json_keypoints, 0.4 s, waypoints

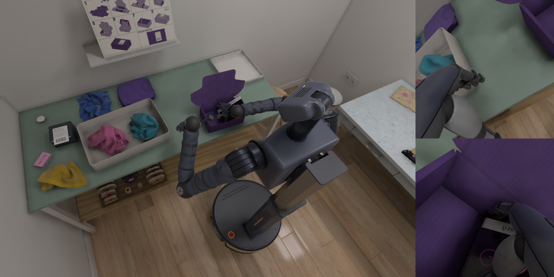R 533 -6 826, 9 -1 -100, 99 -9 9, 96, tips 14 -24 115, 21 118 117, 3 114 120, -13 118 115, -27 116 93. L 412 286 956, -17 0 -99, -99 0 17, 96, tips 15 12 123, 21 -104 125, 4 -106 126, -13 -107 122, -28 -104 102. Base. Camera -191 564 2001, 44 -29 -85, -47 -88 6
{"right": {"points": [523.0, -4.4, 945.3, 475.8, -0.2, 820.7, 590.9, -10.8, 830.8], "thumb": [14.4, -24.5, 115.4], "index": [20.6, 118.0, 117.2], "middle": [3.2, 114.2, 119.6], "ring": [-12.6, 118.2, 114.9], "little": [-27.4, 116.1, 93.1]}, "left": {"points": [432.2, 286.6, 1074.1, 354.6, 286.3, 965.7, 468.9, 286.5, 946.0], "thumb": [14.9, 11.9, 123.1], "index": [20.7, -103.8, 124.9], "middle": [3.7, -106.2, 125.5], "ring": [-12.5, -106.7, 122.0], "little": [-28.0, -104.4, 101.9]}, "base": [0.0, 0.0, 0.000]}

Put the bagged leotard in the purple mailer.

{"right": {"points": [521.3, -6.6, 939.2, 474.8, -2.2, 814.4, 589.8, -12.8, 825.0], "thumb": [14.6, -24.2, 116.0], "index": [20.6, 110.1, 121.2], "middle": [4.3, 114.0, 120.3], "ring": [-12.5, 111.1, 119.1], "little": [-28.3, 115.1, 94.1]}, "left": {"points": [433.9, 286.5, 1073.5, 355.9, 286.8, 965.5, 470.1, 286.1, 945.3], "thumb": [15.0, 12.1, 123.1], "index": [20.8, -105.7, 124.6], "middle": [3.7, -106.4, 125.5], "ring": [-12.5, -106.6, 122.0], "little": [-28.2, -104.6, 101.8]}}
